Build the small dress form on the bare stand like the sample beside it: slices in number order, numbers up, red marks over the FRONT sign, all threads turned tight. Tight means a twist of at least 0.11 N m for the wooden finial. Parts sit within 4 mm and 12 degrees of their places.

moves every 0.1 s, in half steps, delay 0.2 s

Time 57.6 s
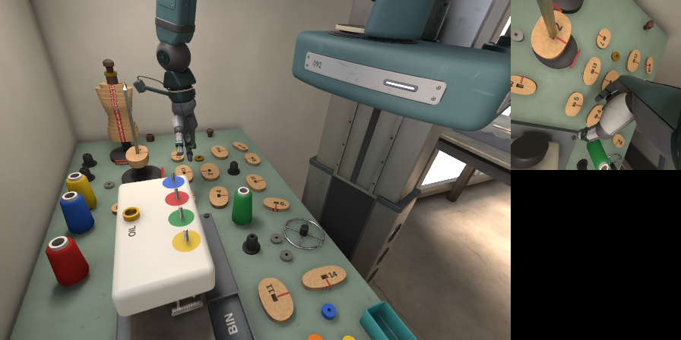C533 R462585396512575435509565576045t515505625i515588625m506543574e480443398

R504498500 B459498557
B452497566
B448497570
B447497571
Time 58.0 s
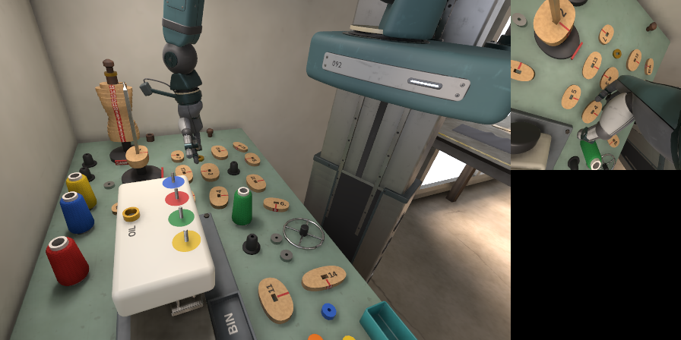C533 R469585393520575436500565576045t515505625i515588625m506543574e487443397

R500500500 B450497568
B456497562
B464498550
B474499535
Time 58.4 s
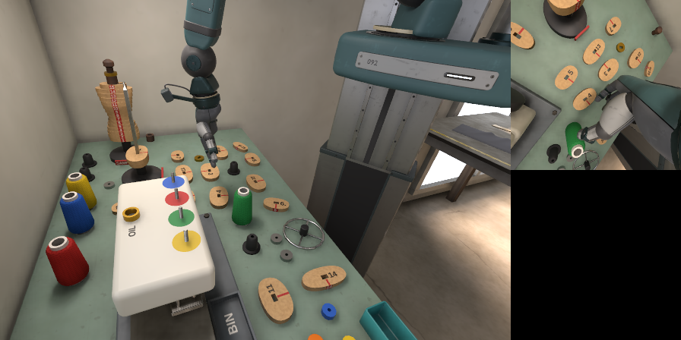C533 R483585390532575442484565574045t515505625i515588625m506543574e499443397

R498500500 B485499519
R498500500
R498500500
hold
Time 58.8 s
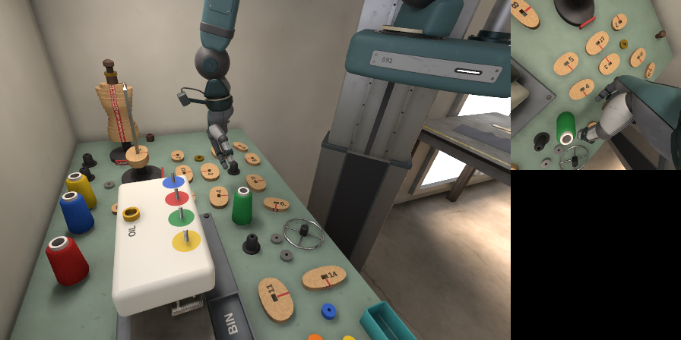C533 R490585389539575446476565572045t515505625i515588625m506543574e506443398

hold
hold
hold
hold
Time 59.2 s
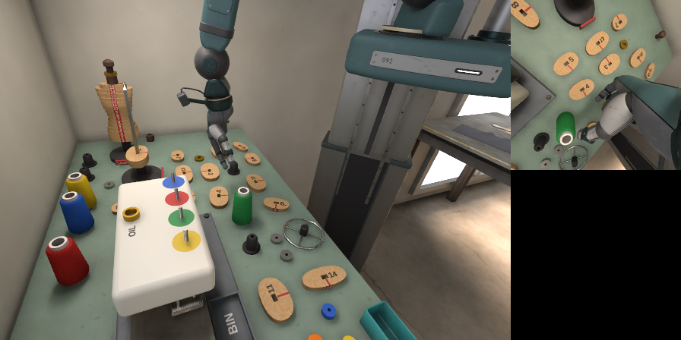C533 R490585389539575446476565572045t515505625i515588625m506543574e506442398

R491508515503518492500
R483516535505540484500
R475524554510560475500
R473530564515572469500
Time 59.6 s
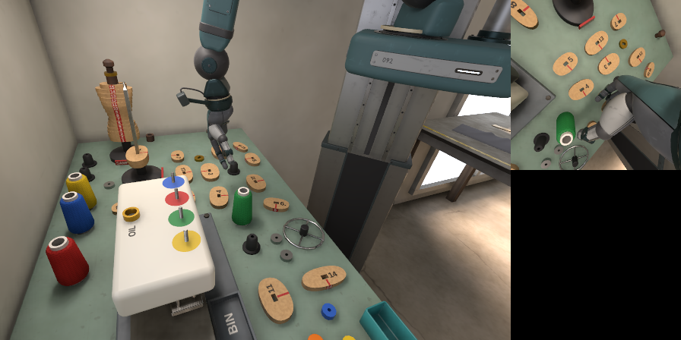C533 R489586390538574445480565574045t515505625i515588625m506543574e506443399

R470538568519576465500
R470542568521576462500
R466546567525574460500
R463546565530572458500
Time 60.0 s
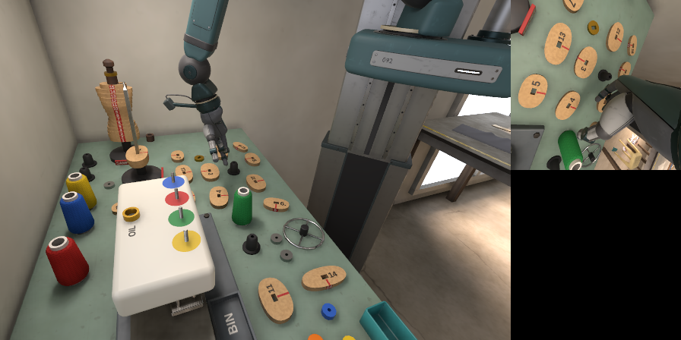C533 R483592403524573436531556577045t515505625i515588625m506543574e502455409

R463544563534570459500
R465540559536564459500
R476538550533552467500
R487538537526538476500
